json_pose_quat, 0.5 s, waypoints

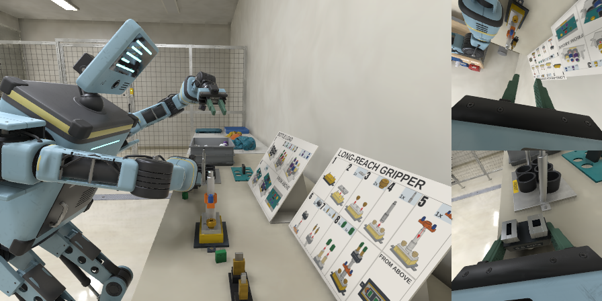R 387 291 32, -11 84 -53, 99 12 0, 76. L 532 165 367, 36 -74 -57, 90 44 0, 31. Base. Camera 632 -780 407, -8 98 -20, 100 8 1
{"right": {"position": [0.387, 0.291, 0.032], "rotation": [0.366, -0.579, -0.654, -0.321], "gripper": 0.076}, "left": {"position": [0.532, 0.165, 0.367], "rotation": [0.391, 0.469, 0.753, -0.246], "gripper": 0.031}, "base": [0.000, 0.000, 0.000]}

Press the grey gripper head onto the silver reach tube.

{"right": {"position": [0.390, 0.284, 0.057], "rotation": [0.360, -0.589, -0.646, -0.326], "gripper": 0.066}}
